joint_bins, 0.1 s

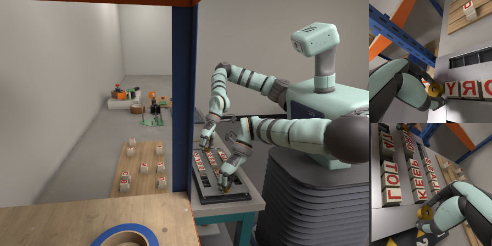R joints 113 64 -101 120 76 -47 67, 519 -79 38, 0 0 -100, 76 65 0, 19, tips 13 17 104, 13 62 105, 5 36 62. L joints 109 60 -94 121 100 -112 163, 521 171 37, 0 0 -100, -78 -63 0, 19, tips 12 -17 105, 13 -61 105, 5 -36 62. Torso joints 136. Base. Camera 744 680 470, -15 -92 -37, -99 16 2

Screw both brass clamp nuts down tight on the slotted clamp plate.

128 129 128 126 132 133 116 53 127 130 128 128 126 128 128 128 128 130 126 126 126 133 126 135 48 128 127 128 128 129 128 128 128 128 128 128 128 128
